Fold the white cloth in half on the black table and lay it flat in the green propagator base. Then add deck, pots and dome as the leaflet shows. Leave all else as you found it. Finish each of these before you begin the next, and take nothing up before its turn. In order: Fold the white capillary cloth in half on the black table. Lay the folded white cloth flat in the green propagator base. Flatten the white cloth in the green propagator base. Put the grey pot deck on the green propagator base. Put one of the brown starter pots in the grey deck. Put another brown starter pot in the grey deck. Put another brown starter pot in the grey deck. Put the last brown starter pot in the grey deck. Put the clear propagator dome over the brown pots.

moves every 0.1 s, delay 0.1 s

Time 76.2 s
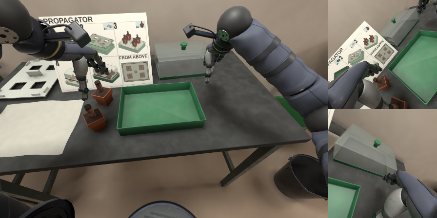C548 R538575366500600500519500598096t515488623i521606624m504606625r487607622l472604602e591560295 L446561330500600500481500402096t515512623i521394624m504394625r488393622l472396602e372550289 E511549

hold
E510497
E534488
E567476
E597466
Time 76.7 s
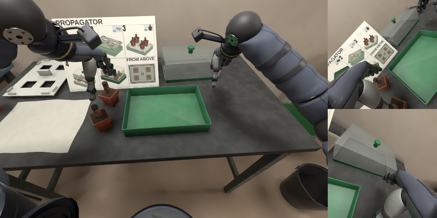C547 R549576362500600500527500596096t515488623i521606624m504606625r487607622l472604602e596561287 L454562333500600500474500404096t515512623i521394624m504394625r488393622l472396602e377551299 E515547

E616459
E620458
E606463
E576473
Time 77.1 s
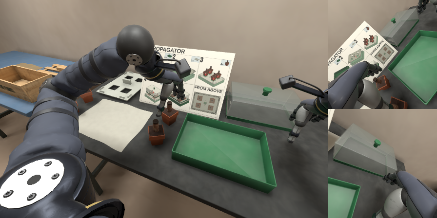C537 R605580319500600500569500573096t515488623i521606624m504606625r487607622l472604602e612565231 L509566338500600500431500427096t515512623i521394624m504394625r488393622l472396602e424555344 E543537

hold
hold
hold
hold
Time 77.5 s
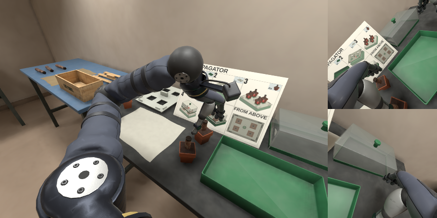C533 R621581295500600500582500558096t515488623i521606624m504606625r487607622l472604602e610567207 L530567333500600500418500442096t515512623i521394624m504394625r488393622l472396602e448556355 E555533

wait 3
R500499500 L500499500
R500494500e500495500 L500494500e500495500
R500488500e500488500 L500488500e500488500
R500482500e500482500 L500482499e500482500
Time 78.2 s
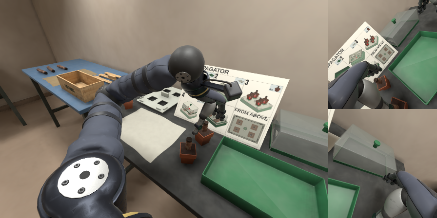C533 R621581294500600500582500557096t515488623i521606624m504606625r487607622l472604602e610566207 L531567333500600500418500442096t515512623i521394624m504394625r488393622l472396602e449556355 E555533

R499477499e500479500 L500477499e502479500
R499474499e500477501 L500475500e502478501
R500477500e500478501 L500478500e501479500
R500481500e500480500 L499480500e500481500
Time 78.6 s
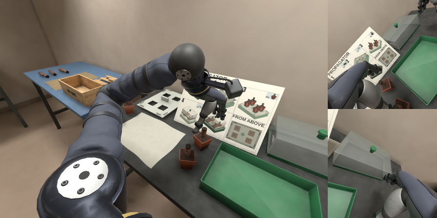C533 R621579294500600500582500557096t515488623i521606624m504606625r487607622l472604602e610567207 L531566333500600500418500443096t515512623i521394624m504394625r488393622l472396602e450557355 E555533

R500481500e500480500 L500480500e500480500
R500480500e500480500 L500480500e500480500
R500480500e500480500 L500480500e500480500
R500480500e500481500 L500480500e500480500
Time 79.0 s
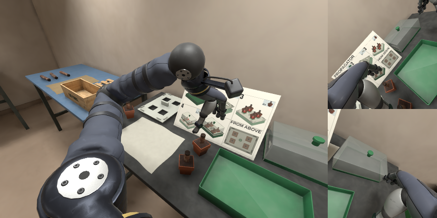C533 R621580294500600500582500557096t515488623i521606624m504606625r487607622l472604602e610567207 L531566333500600500418500443096t515512623i521394624m504394625r488393622l472396602e450557355 E555533

R500482500e500482500 L500482500e499482500
R500482500e500482500 L500482500e500482500
R500482499e500482500 L500482500e500482500
R500482499e500482499 L500482499e499482500
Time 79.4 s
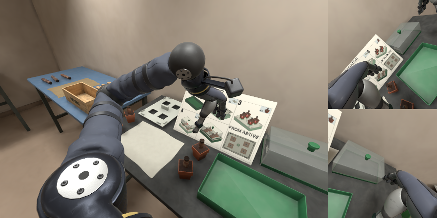C533 R621579294500600500582500557096t515488623i521606624m504606625r487607622l472604602e610566207 L531566333500600500418500443096t515512623i521394624m504394625r488393622l472396602e450557355 E555533

R500481500e500481499 L500481499e499480500
R500482500e500481499 L500482500e498480500
R500487500e500485499 L499487500e496483499
R500494500e500492499 L500494500e497491499
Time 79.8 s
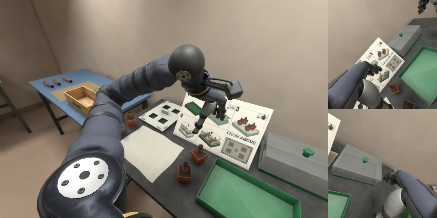C533 R621581294500600500582500557096t515488623i521606624m504606625r487607622l472604602e610567207 L531567333500600500418500442096t515512623i521394624m504394625r488393622l472396602e450557355 E555533

hold
hold
hold
hold
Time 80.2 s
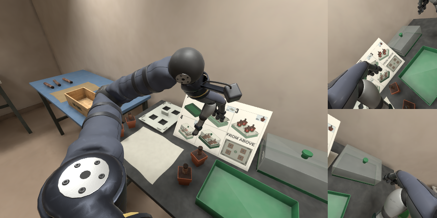C533 R621582294500600500582500557096t515488623i521606624m504606625r487607622l472604602e610567207 L531568333500600500418500443096t515512623i521394624m504394625r488393622l472396602e449557355 E555533

L499499499
hold
Li501500500r500513502l500503502
Li502500500m501500500r500540494l502524507
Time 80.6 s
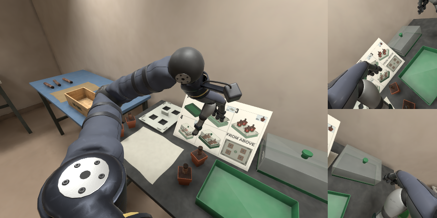C533 R621582294500600500582500557096t515488623i521606624m504606625r487607622l472604602e610567207 L531568332500600500418500443096t515512623i521394624m504394625r488393622l472396602e449557355 E555533

Li502500500m502500500r502561468l506556494
Lr503551450l507561465
Lr502524453l504538454
Lr501505474l501510464
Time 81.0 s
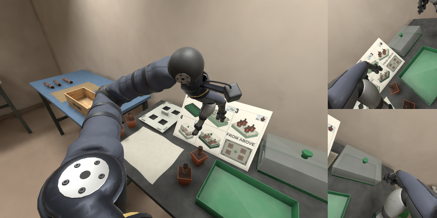C533 R621581294500600500582500557096t515488623i521606624m504606625r487607622l472604602e610567207 L531568332500600500418500442096t515512623i523394624m506394625r490459583l478460585e449557355 E555533

Ll500499488
Ll501500498
Lr500500499l501500498
Ri501500500r500487501l500497502 Ll501500498
Ri502500500m501500500r500460494l502476507
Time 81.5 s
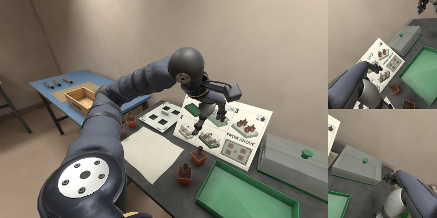C533 R621581294500600500582500557096t515488623i521606624m504606625r487606622l472604602e610567207 L531568333500600500418500442096t515512623i523394624m506394625r490460566l479462561e449556355 E555533

Rm502500500r502439468l506444494 Ll500499499
Rm502500500r503449451l507439465
Ri501500500r502476453l504462454
Rr501495474l501490464
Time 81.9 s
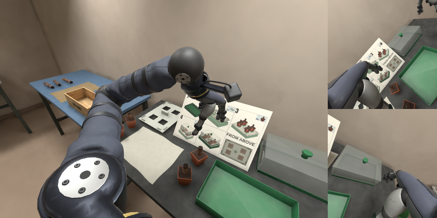C533 R621581294500600500582500557096t515488623i523606624m506606625r490541583l478540585e610567207 L531568333500600500418500443096t515512623i523394624m506394625r490460566l479461560e449556355 E555533

Rl500501488
Rl501500498
Rr500500499l501500498 B500500503
Rl501500498 B500500509
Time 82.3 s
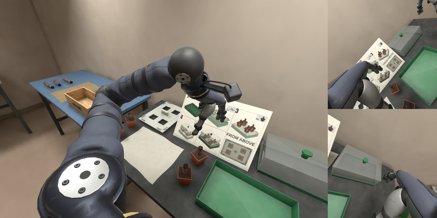C533 R621581294500600500582500557096t515488623i524605624m506606625r490540567l479538563e610567207 L531568333500600500418500443096t515512623i523394624m506394625r490460566l479461560e449556355 E555533

B501500519
Rl500501499 B502500528
R499500502 B502500536
L499500501 B502500543
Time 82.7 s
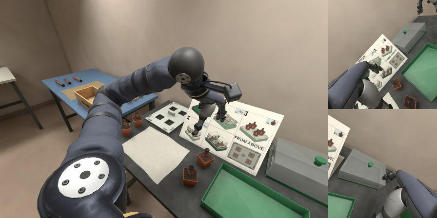C533 R621581294500600500582500557096t515488623i524605624m506606625r490540566l479539560e610567205 L531568333500600500418500443096t515512623i523394624m506394625r490460566l479461560e451556356 E555533

B502500550
B503500556
L499500500 B503500562
R499500501 B503500568
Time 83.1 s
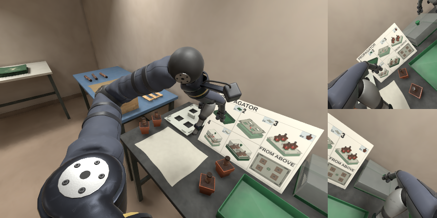C533 R621581295500600500582500557096t515488623i524605624m506606625r490540566l479539560e609567204 L531568333500600500418500443096t515512623i523394624m506394625r490460566l479461560e452556356 E555533

L499500501 B504500572
B504500575
B504500578
B504500580
